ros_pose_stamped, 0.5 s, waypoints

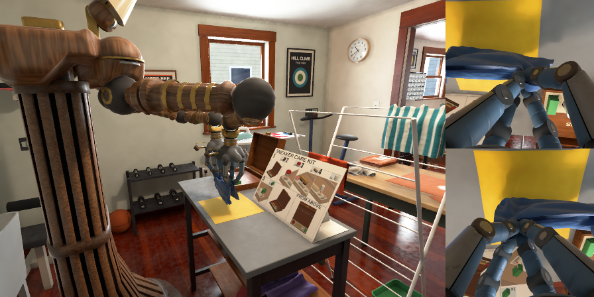R 506 -208 152, 0 9 -100, 78 62 6, 0, tips 0 -12 179, 9 -1 183, -3 6 182, -15 0 178. L 521 -73 152, 0 -9 -100, -63 78 -7, 9, tips 0 21 178, 6 6 182, 2 -7 183, -8 3 182. Base. Camera -6 -1088 539, 47 86 -22, 87 -49 -3
right_pose: {position: {x: 0.5057, y: -0.2085, z: 0.1524}, orientation: {x: -0.433, y: -0.900, z: -0.040, w: 0.017}}
right_gripper: {position: 0.0000}
right_thumb: {thumb_x: 0.0000, thumb_y: -0.0117, thumb_z: 0.1792}
right_index: {index_x: 0.0091, index_y: -0.0008, index_z: 0.1826}
right_middle: {middle_x: -0.0031, middle_y: 0.0065, middle_z: 0.1823}
right_ring: {ring_x: -0.0154, ring_y: 0.0004, ring_z: 0.1784}
left_pose: {position: {x: 0.5214, y: -0.0730, z: 0.1523}, orientation: {x: 0.332, y: -0.942, z: 0.043, w: 0.017}}
left_gripper: {position: 0.0089}
left_thumb: {thumb_x: 0.0000, thumb_y: 0.0213, thumb_z: 0.1779}
left_index: {index_x: 0.0058, index_y: 0.0062, index_z: 0.1817}
left_middle: {middle_x: 0.0016, middle_y: -0.0072, middle_z: 0.1826}
left_ring: {ring_x: -0.0080, ring_y: 0.0031, ring_z: 0.1819}
base: {forward: 0.0000, left: 0.0000, turn_left: 0.000}

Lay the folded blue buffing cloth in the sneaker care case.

right_pose: {position: {x: 0.5219, y: -0.0806, z: 0.1540}, orientation: {x: -0.428, y: -0.903, z: -0.041, w: 0.016}}
right_thumb: {thumb_x: 0.0000, thumb_y: -0.0050, thumb_z: 0.1755}
right_index: {index_x: -0.0063, index_y: 0.0000, index_z: 0.1743}
right_middle: {middle_x: -0.0001, middle_y: -0.0084, middle_z: 0.1748}
right_ring: {ring_x: -0.0059, ring_y: 0.0002, ring_z: 0.1734}
left_pose: {position: {x: 0.5385, y: 0.0561, z: 0.1529}, orientation: {x: 0.337, y: -0.940, z: 0.039, w: 0.019}}
left_gripper: {position: 0.0006}
left_thumb: {thumb_x: 0.0000, thumb_y: 0.0119, thumb_z: 0.1733}
left_index: {index_x: -0.0174, index_y: 0.0001, index_z: 0.1691}
left_middle: {middle_x: -0.0004, middle_y: 0.0170, middle_z: 0.1687}
left_ring: {ring_x: 0.0143, ring_y: -0.0002, ring_z: 0.1690}
base: {forward: 0.0001, left: -0.0003, turn_left: 0.000}
